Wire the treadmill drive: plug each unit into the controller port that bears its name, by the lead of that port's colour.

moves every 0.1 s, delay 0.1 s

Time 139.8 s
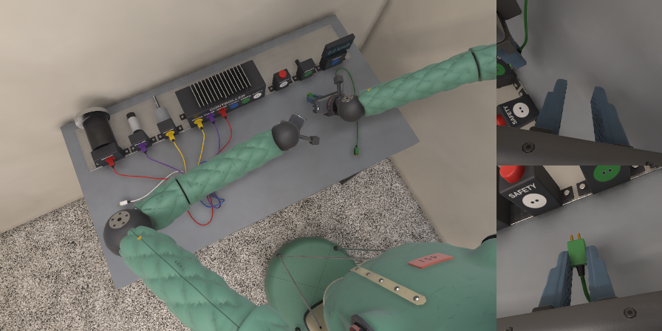C575 R562776394461572557589514544017e689668370 L546768356527583548462555426028e430704257

R514509533506500488500 L518504493495481503500
R504512530504501492500 L518503493495481503500
R496511524 L518504492494481502500
R493508517 L518503491494480501500
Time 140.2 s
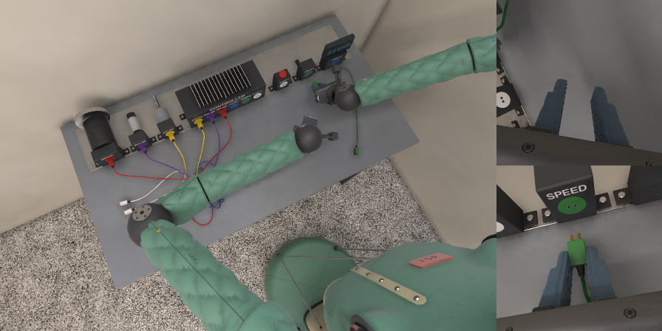C575 R565780407470573561590500544017e684667372 L553769354510588547482548414028e440713263

R495503509 L518503491494481501500
R497501504 L519503491494481501500
L517503492495483501500
L512502494496487500500
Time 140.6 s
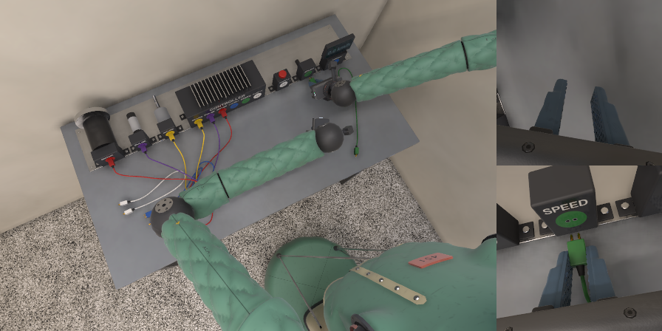C575 R564781410470573561590501544017e682667373 L561770351498592540505540409028e452720268

L506501496498493500500
L503501497499497500500
hold
hold
